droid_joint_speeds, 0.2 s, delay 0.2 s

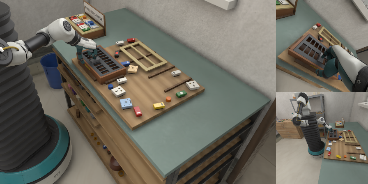R joints -37 41 122 1 -53 53, 294 -383 91, 3 -2 -100, 94 -33 3, 30, tips 15 15 124, 14 76 124, 6 43 74, -10 40 66, -21 39 59. Torso joints 438. Base. Camera -371 -1087 743, 63 39 -67, 56 -83 4

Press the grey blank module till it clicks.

[0.00, 0.00, 0.00, 0.00, 0.00, -0.01, 0.66, 0.000, 0.000, 0.000, 0.004, 0.010, 0.004, 0.000, 0.000, 0.000, 0.000, 0.000, 0.000, 0.000, 0.000, 0.000, 0.000, 0.000, 0.000, 0.00]
